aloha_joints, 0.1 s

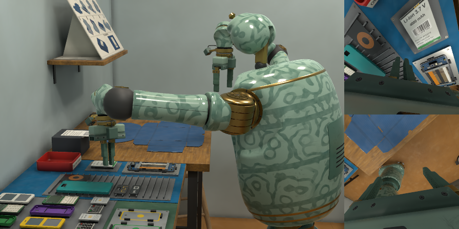R joints 136 63 -85 125 -111 137 -165, 393 -267 232, 0 0 -100, 0 -100 0, 110. L joints 116 43 -105 92 135 -113 63, 548 266 44, -15 14 -98, -39 -92 -7, 11. Torso joints 181. Base. Camera -394 1418 548, 51 -83 -23, -85 -52 1
[2.020, 0.742, -1.833, 1.613, 2.355, -1.975, 1.100, 0.10, 2.380, 1.098, -1.489, 2.176, -1.942, 2.386, -2.871, 1.00, 0.181, 0.000, 0.000, 0.000]

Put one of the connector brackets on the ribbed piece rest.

[2.018, 0.673, -1.827, 1.674, 2.389, -2.041, 0.999, 0.10, 2.380, 1.098, -1.489, 2.176, -1.942, 2.385, -2.871, 1.00, 0.181, 0.000, 0.000, 0.000]
